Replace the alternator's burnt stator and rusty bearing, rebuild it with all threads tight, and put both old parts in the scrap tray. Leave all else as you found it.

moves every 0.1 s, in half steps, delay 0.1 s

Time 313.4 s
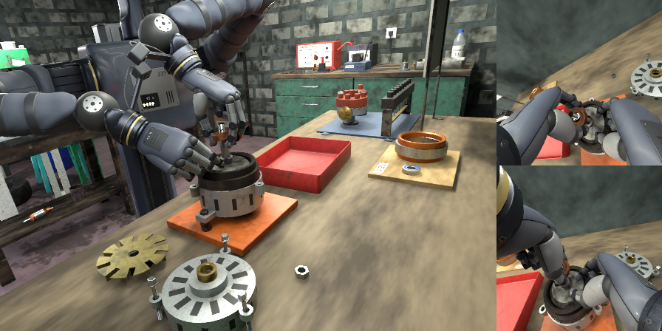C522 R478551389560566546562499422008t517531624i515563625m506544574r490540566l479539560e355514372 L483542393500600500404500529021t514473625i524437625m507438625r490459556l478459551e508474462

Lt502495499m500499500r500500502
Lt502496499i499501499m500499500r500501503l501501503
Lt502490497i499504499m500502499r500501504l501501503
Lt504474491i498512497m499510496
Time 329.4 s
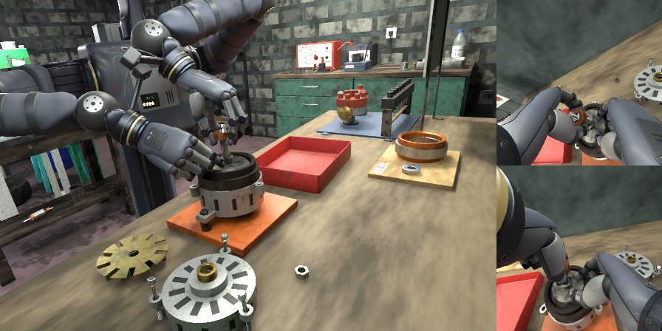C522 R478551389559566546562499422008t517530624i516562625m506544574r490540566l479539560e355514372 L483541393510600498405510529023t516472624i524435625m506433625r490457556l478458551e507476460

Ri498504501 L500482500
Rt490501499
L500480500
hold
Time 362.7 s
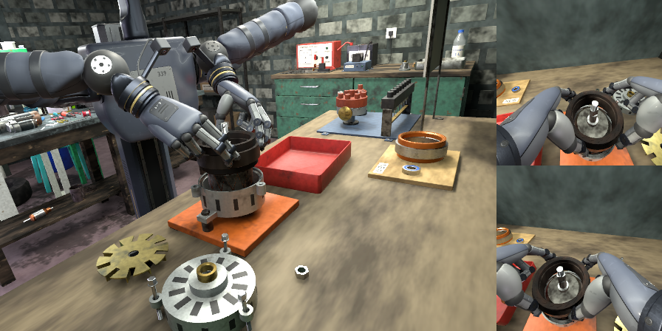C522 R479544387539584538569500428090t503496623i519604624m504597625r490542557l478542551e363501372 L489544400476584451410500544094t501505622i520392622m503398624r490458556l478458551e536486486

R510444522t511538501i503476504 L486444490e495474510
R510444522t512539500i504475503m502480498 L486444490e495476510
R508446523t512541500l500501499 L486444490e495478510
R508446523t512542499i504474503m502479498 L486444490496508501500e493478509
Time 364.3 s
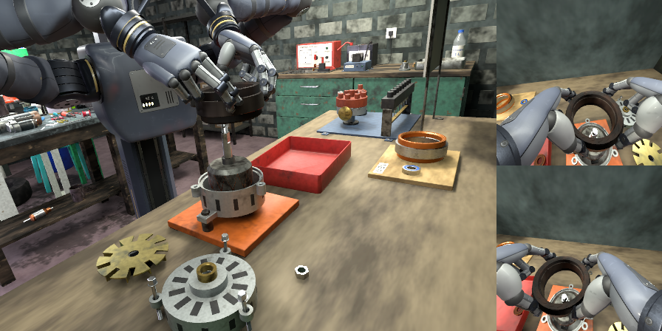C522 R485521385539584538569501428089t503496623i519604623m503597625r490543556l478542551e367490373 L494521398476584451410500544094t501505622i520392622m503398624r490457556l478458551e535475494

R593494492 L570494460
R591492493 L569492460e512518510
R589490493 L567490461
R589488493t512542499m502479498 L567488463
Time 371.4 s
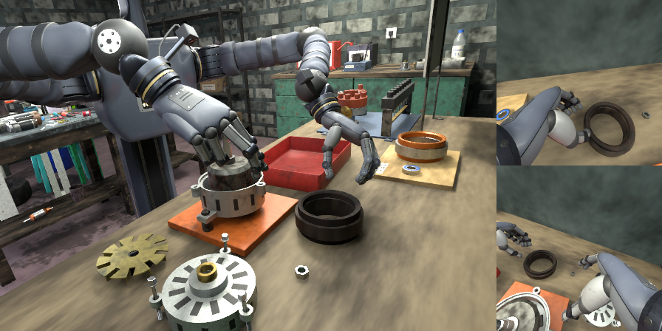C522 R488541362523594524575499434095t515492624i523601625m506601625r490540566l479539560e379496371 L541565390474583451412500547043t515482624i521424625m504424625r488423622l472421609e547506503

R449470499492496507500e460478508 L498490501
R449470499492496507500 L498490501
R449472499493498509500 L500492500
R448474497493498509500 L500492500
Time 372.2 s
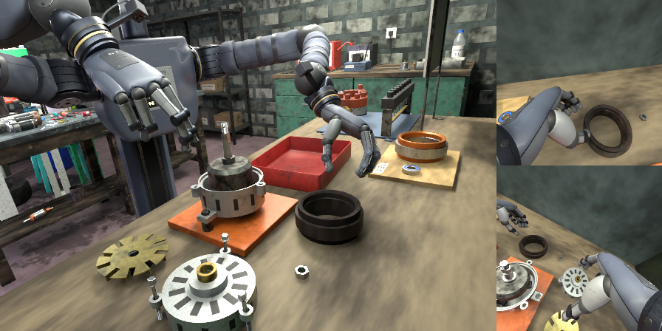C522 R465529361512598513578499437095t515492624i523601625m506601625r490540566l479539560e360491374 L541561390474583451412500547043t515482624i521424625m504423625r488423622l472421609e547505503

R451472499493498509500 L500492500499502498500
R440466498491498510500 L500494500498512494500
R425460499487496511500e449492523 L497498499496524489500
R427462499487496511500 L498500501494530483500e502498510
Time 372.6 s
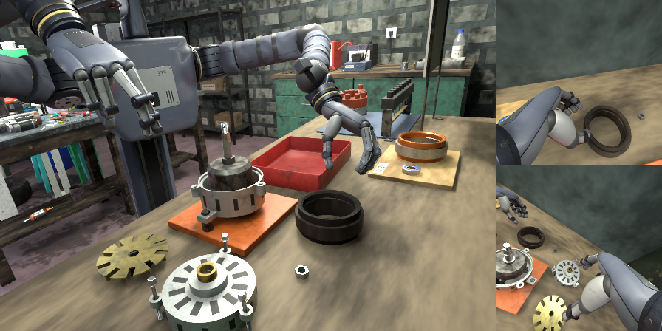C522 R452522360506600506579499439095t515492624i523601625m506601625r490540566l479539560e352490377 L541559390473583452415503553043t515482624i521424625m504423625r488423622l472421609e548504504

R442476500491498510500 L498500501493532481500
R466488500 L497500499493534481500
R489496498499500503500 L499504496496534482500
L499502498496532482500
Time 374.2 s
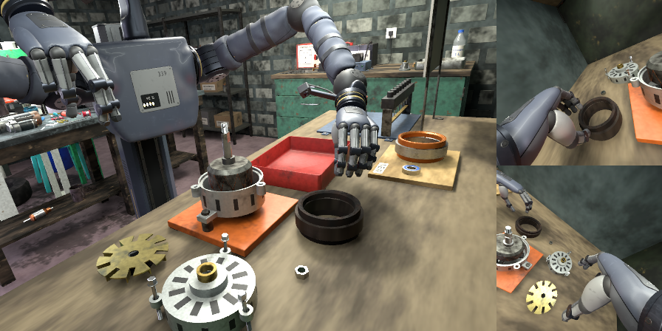C522 R441517360500600500580500440095t515492624i523601625m506601625r490540566l479539560e344490381 L539561390479590463511540591043t515482624i521424625m504423625r488423622l472421609e540486495

L499502498494532483500e508526497
L498508501495528485500e507526495
L496516501496522489500e504524494
L497514499497512492500e502516495
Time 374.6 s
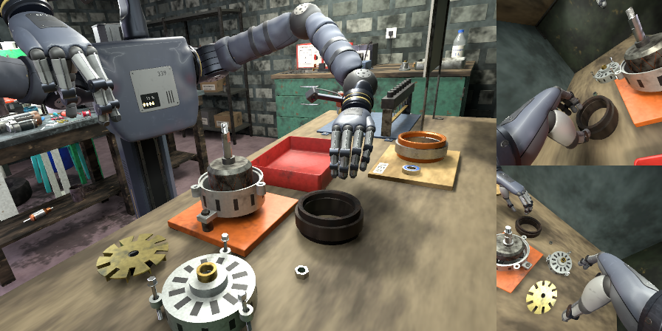C522 R441517360500600500580500440095t515492624i523601625m506601625r490540566l479539560e344490381 L538562389482591463535541584043t515482624i521424625m504423625r488423622l472421609e542491494

Le501508497
hold
hold
L499502503
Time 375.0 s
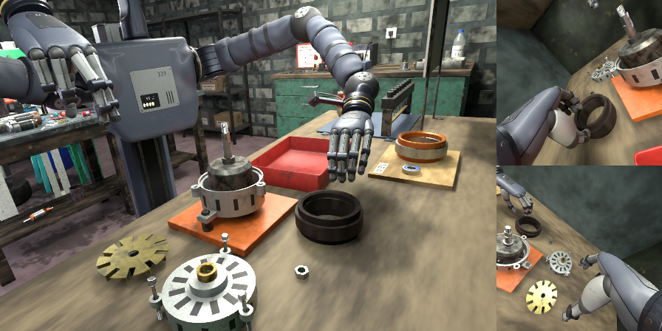C522 R441517360500600500580500440095t515492624i523601625m506601625r490540566l479539560e344490381 L538564389483591463539541582043t515482624i521424625m504423625r488423622l472421609e542493493

L491514505e506512506
L484528508e512526509
L486534507e513534512
L489534506e512536509
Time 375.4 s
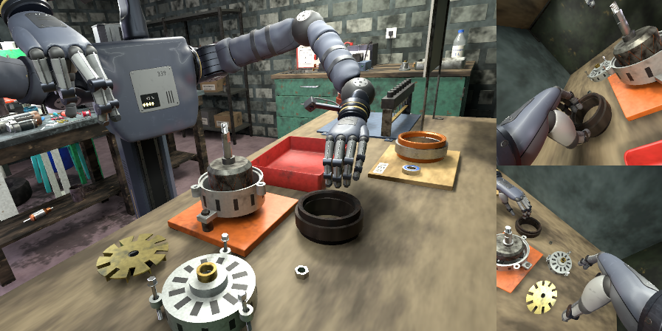C522 R441517360500600500580500440095t515492624i523601625m506601625r490540566l479539560e344490381 L536568390482591463539541583043t515482624i521424625m504423625r488423622l472421609e543496494

L494534502e507532502
L498536501e504528499
L502534499e502526495
L502530499e501522497
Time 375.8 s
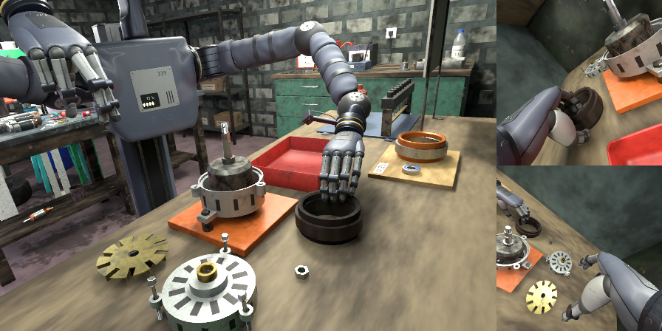C522 R441517360500600500580500440095t515492624i523601625m506601625r490540566l479539560e344490381 L535576391483591463539541583043t515482624i521424625m504423625r488423622l472421609e545503495

L498518501e501514496
L501510502502500499500e500506500
Ll499504500
L503504501t500496500i500504500m500503500r500504500l499502501
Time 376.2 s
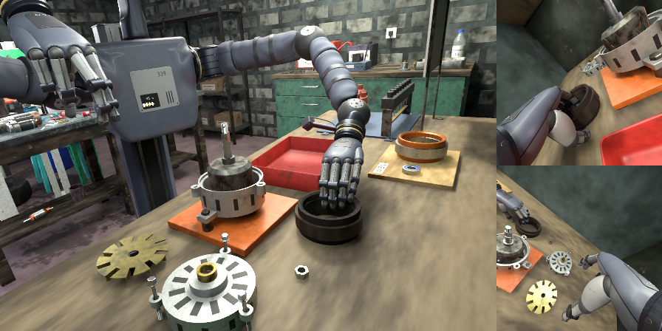C522 R441517360500600500580500440095t515492624i523601625m506601625r490540566l479539560e344490381 L535578391483591463540541582043t515482624i521424625m504423625r488423622l473418609e545506495

Lm500504500r500505500
Lt500496500i500504500m500504500r500505500
Lt500496500i500504500m500504500r500505500l499501500
Li500504500m500504500r500505500l499500500
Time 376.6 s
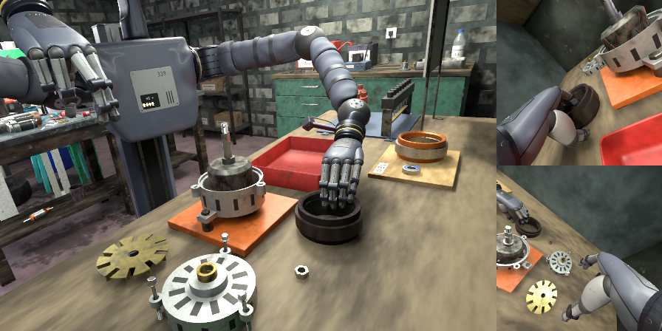C522 R441517360500600500580500440095t515492624i523601625m506601625r490540566l479539560e344490381 L535579391483591463540540582035t515478624i521429625m504428625r488428622l473417609e545506495

Lt500497500i500504500m500504500r500505500
Lt500497500i500504500m500504500r499500500
Lt500497500i500504500m500504500
Lt500497500i500504500m500504500
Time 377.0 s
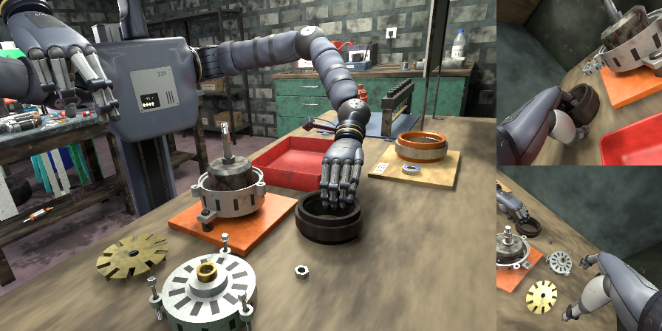C522 R441517360500600500580500440095t515492624i523601625m506601625r490540566l479539560e344490381 L535579391483591463540540582026t515474624i521434625m504433625r487430622l473416609e545506494

Lt500497500i500504500m500504500
Lt500497500i501500500m500504500
Lt500497500i500499500m500504500
Lt500497500m500502500
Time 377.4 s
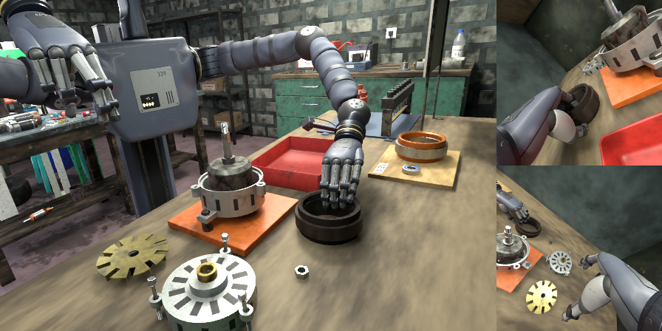C522 R441517360500600500580500440095t515492624i523601625m506601625r490540566l479539560e344490381 L535579391483592463540540583019t515471624i521435626m504437625r487430622l473416609e545506494

Lt500497500m500499500
Lt500497500
Lt500497500
Lt500501500i500501500m500501500
Lt502482493i500511497m500506498r501504499l499502500
Lt505464481i499522492m501511495r501506498l499503501
Lt507454470i499528487m501515493r501508498l499505501
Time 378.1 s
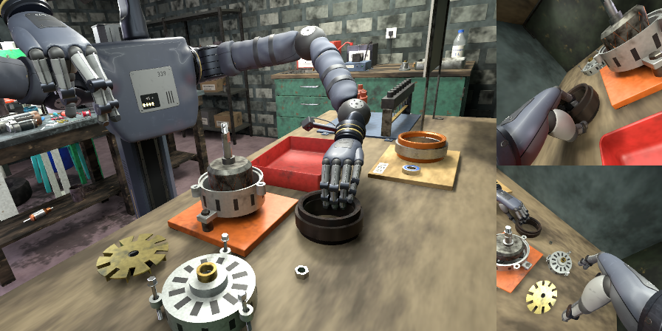C522 R441517360500600500580500440095t515492624i523601625m506601625r490540566l479539560e344490381 L535579391483592464540540583013t516465623i521437625m504438625r488431622l473416609e545506494

Lt506456472r500508498
hold
hold
Lr500507498
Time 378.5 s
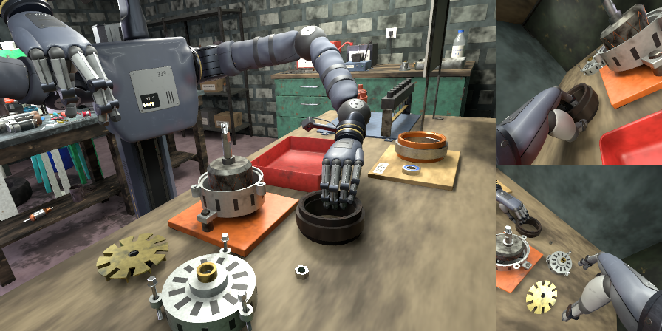C522 R441517360500600500580500440095t515492624i523601625m506601625r490540566l479539560e344490381 L535579391483592464540540583010t517463623i520437625m505439625r488432621l473417609e545506494

Li499528487l500503500
L502496499
L500478500
L501460502
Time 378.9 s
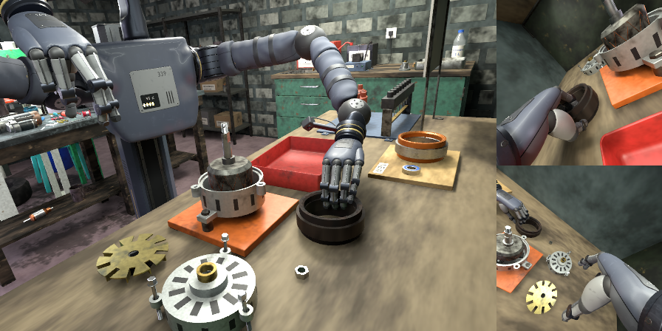C522 R441517360500600500580500440095t515492624i523601625m506601625r490540566l479539560e344490381 L535579391483592464540539583010t517463623i521437625m505439625r488432621l474418609e545505494

L500444500l499504500
L498436501e502474516
L496436501494500502500
L499446503t502457472r500506498l500503500
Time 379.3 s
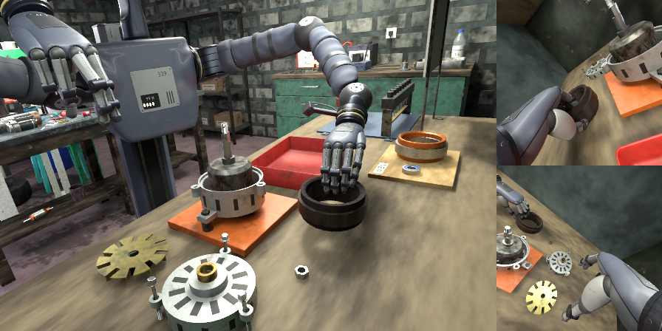C522 R441517360500600500580500440095t515492624i523601625m506601625r490540566l479539560e344490381 L535569391483592465539539583010t519463623i521437625m505439625r488434621l473421609e544499496

L499466503
L499484503
Lt501457473l501503500
hold
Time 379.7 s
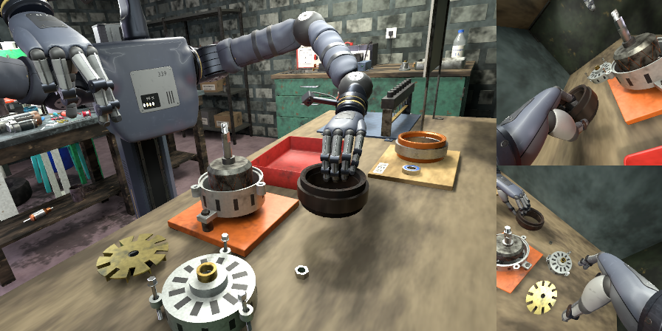C522 R441518359500600500580500440095t515492624i523601625m506601625r490540566l479539560e344490381 L535564391483592464539540583010t519463623i521437625m505440625r488434621l474421609e544496497

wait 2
L499492503494500500500
L497492503
hold
Lt500458473
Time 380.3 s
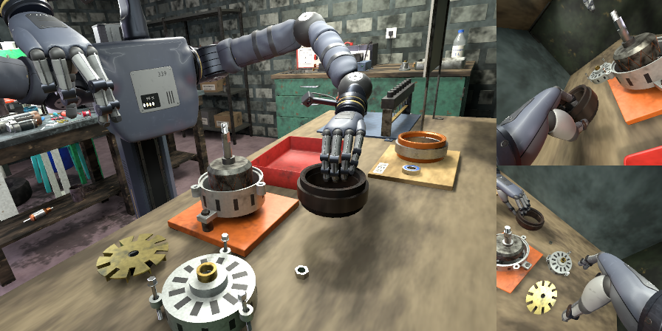C522 R441518359500600500580500440095t515492624i523601625m506601625r490540566l479539560e344490381 L535564391483592464539540583010t519463623i521437625m505440625r488434621l474421609e544496498

hold
hold
L499466503
L499440504e500476511
L498428513e501472527
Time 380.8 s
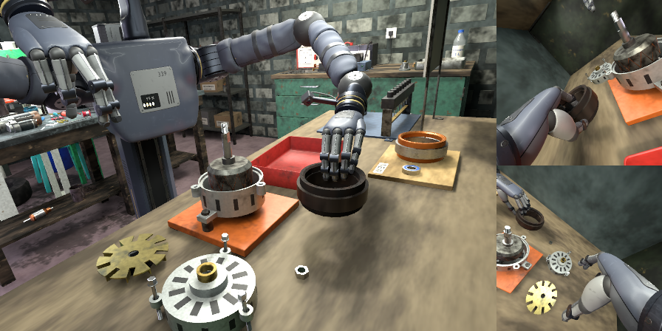C522 R441518359500600500580500440095t515492624i523601625m506601625r490540566l479539560e344490381 L535562391483592464539540583010t518463623i521437625m505440625r488434621l474421609e544495498

L498436530t499458473l501503500e506480540
L501456557e512490564
L503480584e517504589
L504498599e518524604
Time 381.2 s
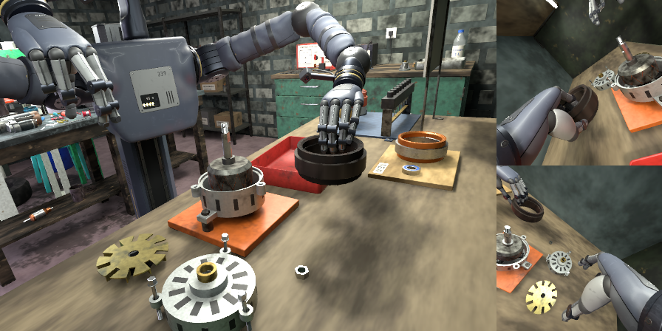C522 R441518359500600500580500440095t515492624i523601625m506601625r490540566l479539560e344490381 L535550397483591463539540583010t518463623i521437625m505440625r488434621l474421609e545489507

L502502599496498501500e515538605
L500508596e508546605
L500508594t498458474r501506498e501554604
L500512596e492556603
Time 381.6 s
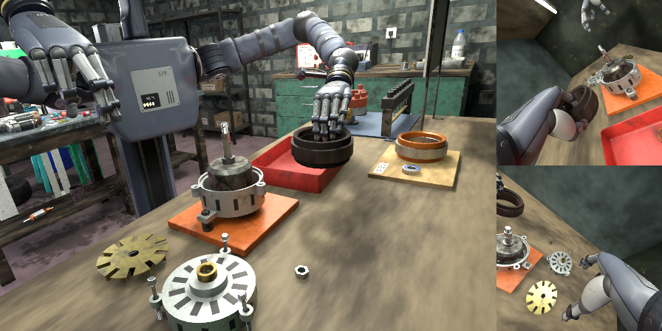C522 R441517360500600500580500440095t515492624i523601625m506601625r490540566l479539560e344490381 L536552418483591463538541583010t518463623i521437625m505440625r488434621l474421609e547495529

L503512597496498501500e482554604
L503510597e475556596
L500510596e467552593
L500512596
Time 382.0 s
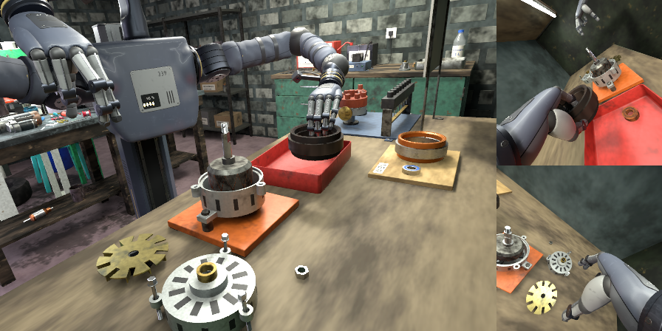C522 R441517360500600500580500440095t515492624i523601625m506601625r490540566l479539560e344490381 L537556438484591462537541583010t518463623i521437625m505440625r488434621l475421609e544506552

L499512592
L500514577498498501500
L500520558
L498524537
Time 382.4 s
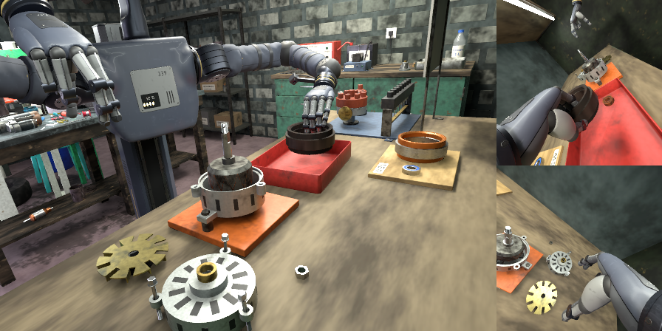C522 R441517360500600500580500440095t515492624i523601625m506601625r490540566l479539560e344490381 L537560458484591463537541584010t518463623i521437625m505440625r488434621l475421609e534515570

L497526520
L499526509
L499526504
L499526503t497458474i498529486l500502500
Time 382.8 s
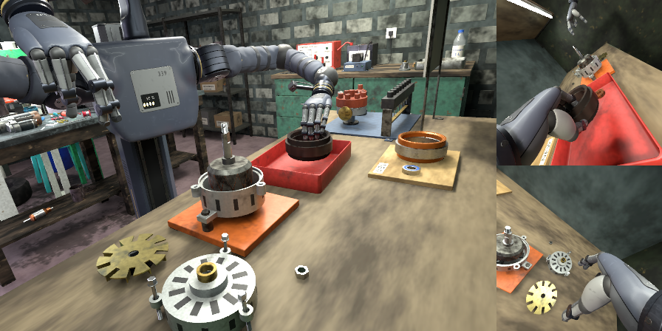C522 R441517360500600500580500440095t515492624i523601625m506601625r490540566l479539560e344490381 L537567463484592463536540584010t518463623i521437625m505440625r488434621l475421609e532517573

L498526501
L498528501
L499524503
L497512503
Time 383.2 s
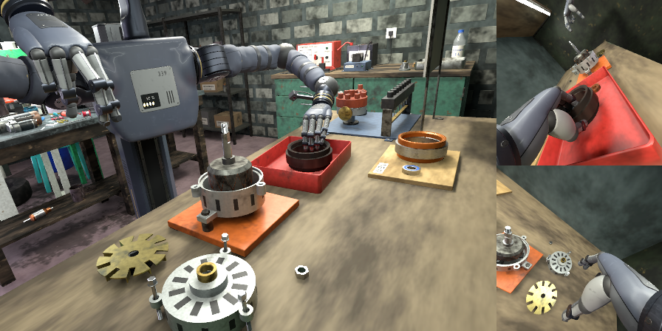C522 R441517360500600500580500440095t515492624i523601625m506601625r490540566l479539560e344490381 L537575463484592463536540584010t517464623i521437625m505440625r488434621l475420608e533517571

hold
hold
hold
L498498501500500500500t498467483i499522491m500510496r500504499
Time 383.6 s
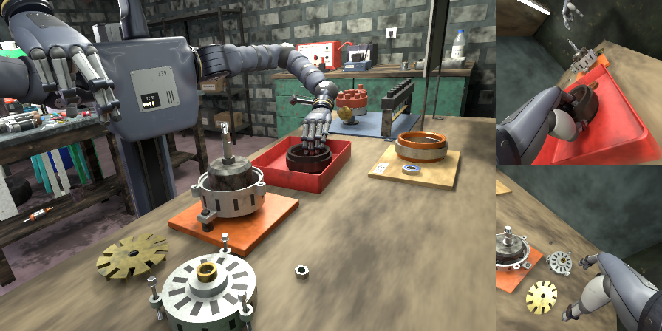C522 R441517360500600500580500440095t515492624i523601625m506601625r490540566l479539560e344490381 L537577463484591463536541584010t516464623i521437625m505440625r488434621l475421608e534516571

Lt498488496i500508498m500503499r500502500l500501500
Lt500501500i500499500m500499500r500499500l500499500
Lt500501500i500498500m500498500r500498500l500497500
Lt500502500i500496500m500496500r500496500l500497500
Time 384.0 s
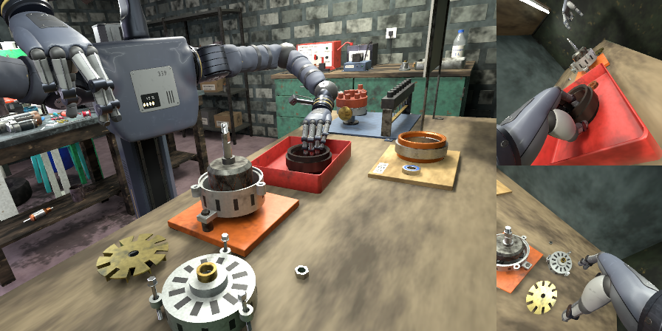C522 R441517360500600500580500440095t515492624i523601625m506601625r490540566l479539560e344490381 L537577463484592463536540584013t517466624i521437626m504439625r489433622l475421608e534516570

Lt500502499i500496500m500496500r500495500l501497500
Lt499512500i500489500m500490500r500492500l499489499
Lt498512500i500493500r499494500l499494500
Lt499508501i499497500r499498500l498500501
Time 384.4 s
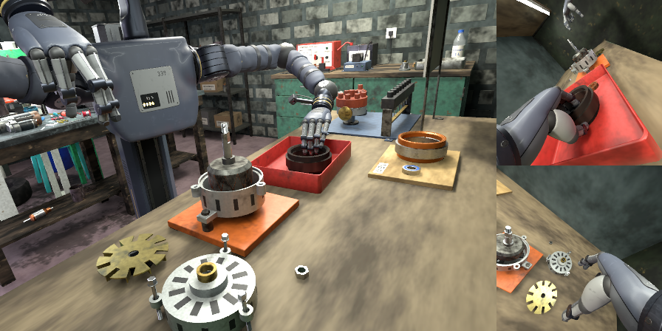C522 R441517360500600500580500440095t515492624i523601625m506601625r490540566l479539560e344490381 L537577463484591463536541584025t517471624i522430626m504433625r489427622l475414609e534516571

Lr499502500l499505501
Ll499504501
Lr500501500l500506500
Ll500507500
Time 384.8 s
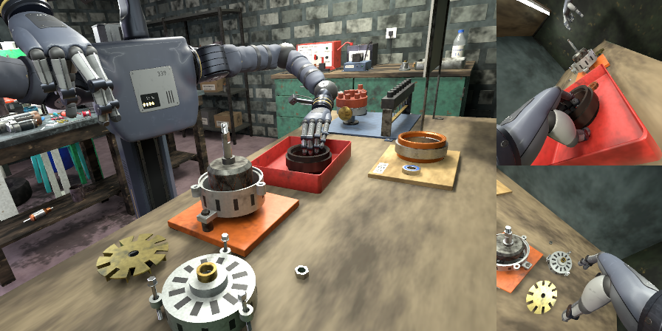C522 R441517360500600500580500440095t515492624i523601625m506601625r490540566l479539560e344490381 L537577463484591463536541584037t516479625i521427626m504427625r487426622l473415609e534516571

hold
Lt499500500l500503500
Ll500504500
Ll500505500
L502502499
Ll500505500
